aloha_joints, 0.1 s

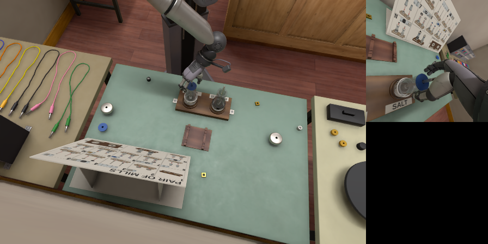R joints 136 41 28 118 87 83 -33, 432 -256 156, 0 0 -100, 8 -100 0, 57, tips 12 4 105, 20 74 105, 6 74 105, -8 34 55. Torso joints 808. Base. Camera 849 -522 897, -36 20 -91, 46 89 2
[2.365, 0.709, 0.496, 2.062, 1.520, 1.441, -0.582, 0.71, 0.012, 0.004, 0.105, 0.020, 0.074, 0.105, 0.006, 0.074, 0.105, -0.008, 0.034, 0.055, 0.808, 0.000, 0.000, 0.000]

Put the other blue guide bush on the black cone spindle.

[2.399, 0.716, 0.502, 2.067, 1.541, 1.462, -0.603, 0.71, 0.012, 0.004, 0.105, 0.020, 0.074, 0.105, 0.006, 0.074, 0.105, -0.008, 0.034, 0.055, 0.808, 0.000, 0.000, 0.000]
